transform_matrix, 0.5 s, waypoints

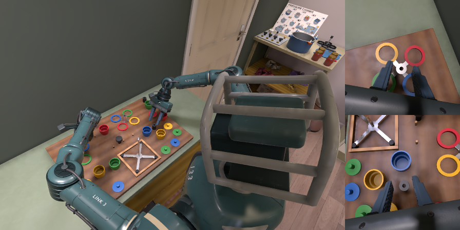R 520 -180 82, -9 50 -86, 99 17 0, 38. L 631 198 79, 26 44 -86, 86 -50 0, 39. Base. Camera 5 315 849, 44 -55 -71, -71 -70 9
right matrix: -0.148 0.985 -0.087 0.520 0.847 0.172 0.503 -0.180 0.510 0.001 -0.860 0.082; gripper: 0.038
left matrix: 0.433 0.864 0.257 0.631 0.745 -0.503 0.438 0.198 0.508 0.002 -0.862 0.079; gripper: 0.039
base: 0.000 0.000 0.000

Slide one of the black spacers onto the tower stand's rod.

right matrix: -0.149 0.985 -0.088 0.520 0.847 0.173 0.502 -0.182 0.510 0.001 -0.860 0.052
